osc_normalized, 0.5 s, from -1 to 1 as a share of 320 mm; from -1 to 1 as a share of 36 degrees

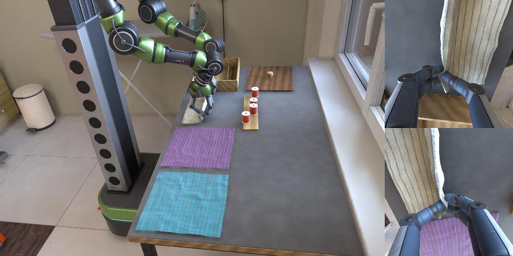R 398 -91 37, 7 0 -100, 100 0 7, 0, tips 0 -14 142, 12 0 144, -12 -1 144. L 377 89 37, 7 0 -100, -100 0 -7, 0, tips 0 -6 141, 12 -18 145, -12 -19 145. Base. Camera 650 -1215 729, -22 80 -55, 97 20 -11

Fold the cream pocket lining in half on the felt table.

[0.023, 0.003, -0.018, -0.001, 0.030, 0.000, 1.00, 0.000, 0.000, 0.000, 0.000, 0.000, 0.000, 0.000, 0.000, 0.000, 0.024, 0.004, -0.017, -0.005, 0.024, 0.000, 1.00, 0.000, 0.000, 0.000, 0.000, 0.000, 0.000, 0.000, 0.000, 0.000, 0.000, 0.000, 0.000]
